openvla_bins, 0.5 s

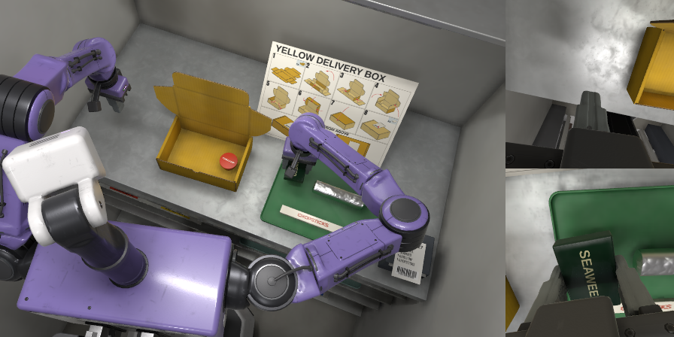R 129 -7 1237, -3 42 91, 97 22 -7, 57. L -369 -171 1149, -3 41 91, 95 29 -10, 0. Base. Camera 1186, 3 -42 -91

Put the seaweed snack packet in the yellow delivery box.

93 127 100 130 99 65 139 128 128 128 128 128 128 1 128 128 128
